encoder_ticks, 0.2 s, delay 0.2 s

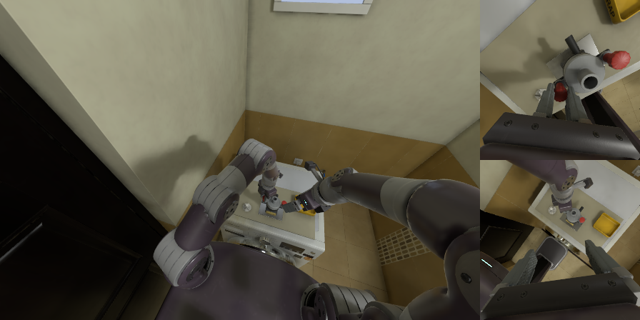R joints -9 -10 15 132 31 32 117, 319 -86 396, 21 30 -93, 74 -68 -5, 94. L joints -21 57 15 82 1 27 157, 460 30 123, -1 0 -100, -69 -72 0, 25. Torso joints 886. Base. Camera -6 25 914, 64 21 -74, 31 -95 0
1950,1937,2215,3551,2398,2412,3380,94,1808,2693,2214,2986,2055,2360,3831,25,886,0,0,2048

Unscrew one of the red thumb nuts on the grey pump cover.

1950,1937,2215,3552,2398,2412,3381,94,1807,2690,2218,2987,2049,2352,3937,40,886,0,0,2048
